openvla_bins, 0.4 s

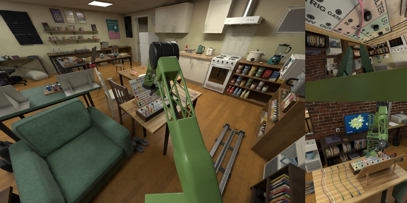R 129 -56 1077, 71 46 53, -25 -55 80, 22. Base. Head -2 35. Camera 1493, 0 -82 -57

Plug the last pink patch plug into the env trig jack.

133 129 132 128 132 126 60 128 128 128 128 128
